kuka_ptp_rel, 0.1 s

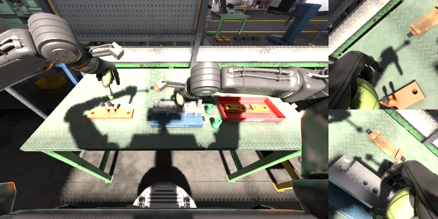R joints 99 36 -86 125 65 -86 86, 428 -56 97, -2 7 -100, 100 9 -1, 51, tips 16 18 125, 21 84 125, 4 83 126, -12 82 122, -27 86 110. L joints 106 55 -79 122 76 -91 66, 449 195 173, 0 0 -100, -100 -1 0, 49, tips 15 -3 124, 15 -91 125, 6 -44 74, -10 -40 66, -21 -39 60. Torso joints 321. Base. Head 0 48. Camera 102 1 438, 67 0 -74, 0 -100 0

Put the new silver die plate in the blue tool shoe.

R: PTP_REL {A1 -0.12, A2 0.11, A3 -0.24, A4 0.12, A5 -0.26, A6 0.18, A7 0.09}
R: GRIP(36.9)
L: PTP_REL {A1 0.05, A2 -0.02, A3 0.03, A4 -0.03, A5 0.06, A6 -0.05, A7 -0.02}
